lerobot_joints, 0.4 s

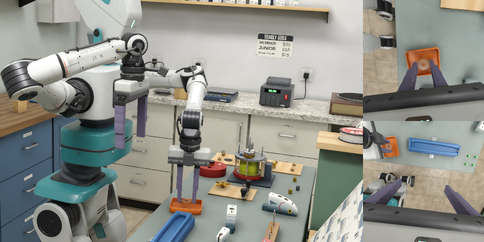R joints -23 109 54 118 120 -106 45, 320 -340 271, 0 0 -100, 0 -100 0, 128. L joints 99 -15 -110 66 -72 74 1, 427 -133 38, 0 0 -100, 97 24 0, 35. Torso joints 370. Base. Camera 877 -1585 654, -31 92 -23, 94 33 5
{"right_j1.pos": -23.0, "right_j2.pos": 109.0, "right_j3.pos": 54.3, "right_j4.pos": 118.3, "right_j5.pos": 120.5, "right_j6.pos": -106.3, "right_j7.pos": 45.1, "right_grip.pos": 100, "left_j1.pos": 99.2, "left_j2.pos": -14.8, "left_j3.pos": -109.9, "left_j4.pos": 65.8, "left_j5.pos": -71.9, "left_j6.pos": 74.0, "left_j7.pos": 0.5, "left_grip.pos": 28, "t1.pos": 369.6, "forward.pos": 0.0, "left.pos": 0.0, "turn_left.pos": 0.0}

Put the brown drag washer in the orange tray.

{"right_j1.pos": -23.0, "right_j2.pos": 109.0, "right_j3.pos": 54.2, "right_j4.pos": 118.3, "right_j5.pos": 120.5, "right_j6.pos": -106.3, "right_j7.pos": 45.1, "right_grip.pos": 100, "left_j1.pos": 97.2, "left_j2.pos": -15.3, "left_j3.pos": -111.4, "left_j4.pos": 65.2, "left_j5.pos": -73.0, "left_j6.pos": 72.4, "left_j7.pos": 0.6, "left_grip.pos": 35, "t1.pos": 369.6, "forward.pos": 0.1, "left.pos": 0.0, "turn_left.pos": 0.0}
